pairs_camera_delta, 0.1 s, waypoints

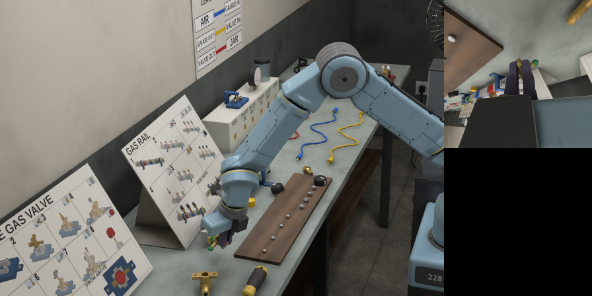R 11 221 1674, -15 83 54, -78 24 -58, 7. Base. Camera 925, -5 -92 -39

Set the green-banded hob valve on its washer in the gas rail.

position x=+1 y=-29 z=-1 rotation rx=-2.9 ry=+2.4 rz=+3.2 grip=-7 | base forward=-1 left=+0 turn_left=+0.0
